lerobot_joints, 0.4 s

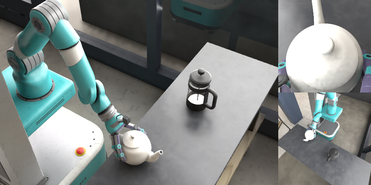R joints 92 32 127 7 -28 97, 43 -467 554, -3 -69 -72, -100 4 0, 106, tips 0 -64 122, 10 62 123, -10 60 123. Torso joints 208. Camera -515 -892 1519, 57 40 -71, 56 -83 -2
{"j1.pos": 92.1, "j2.pos": 32.5, "j3.pos": 127.3, "j4.pos": 7.2, "j5.pos": -27.6, "j6.pos": 96.8, "grip.pos": 100, "thumb_x.pos": 0.0, "thumb_y.pos": -63.7, "thumb_z.pos": 122.0, "index_x.pos": 9.7, "index_y.pos": 61.8, "index_z.pos": 123.3, "middle_x.pos": -9.7, "middle_y.pos": 59.6, "middle_z.pos": 122.8, "t1.pos": 207.5}

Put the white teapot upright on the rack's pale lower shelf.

{"j1.pos": 92.0, "j2.pos": 32.5, "j3.pos": 127.3, "j4.pos": 7.2, "j5.pos": -27.6, "j6.pos": 96.7, "grip.pos": 85, "thumb_x.pos": 0.0, "thumb_y.pos": -34.2, "thumb_z.pos": 127.6, "index_x.pos": 9.7, "index_y.pos": 39.1, "index_z.pos": 128.2, "middle_x.pos": -9.7, "middle_y.pos": 36.2, "middle_z.pos": 126.9, "t1.pos": 207.6}
